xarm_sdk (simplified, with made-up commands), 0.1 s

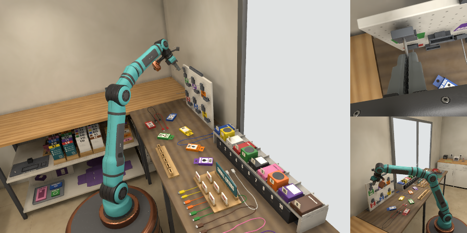R 751 486 1141, 50 -1 -87, -2 -100 0, 3. Camera 97 -1264 1759, 28 83 -48, 92 -37 -11
arm.set_servo_cartesian([751.4, 486.0, 1140.8, 179.7, -30.1, -1.0])
arm.set_gripper_position(24)

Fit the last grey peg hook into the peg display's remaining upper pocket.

arm.set_servo_cartesian([756.4, 487.2, 1133.6, 180.0, -29.4, -1.6])
arm.set_gripper_position(0)
